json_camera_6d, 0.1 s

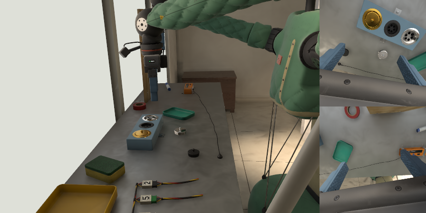R 12 -278 1246, 6 95 32, 0 -32 95, 110. L -16 -47 869, 6 95 31, 0 -31 95, 110. Camera 407, -6 -95 -32
{"right": {"position": [0.012, -0.278, 1.246], "rotation": [-0.998, 0.058, 0.017, -0.002, -0.319, 0.948], "gripper": 0.110}, "left": {"position": [-0.016, -0.047, 0.869], "rotation": [-0.998, 0.058, 0.016, -0.003, -0.314, 0.949], "gripper": 0.110}}

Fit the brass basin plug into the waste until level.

{"done": true}
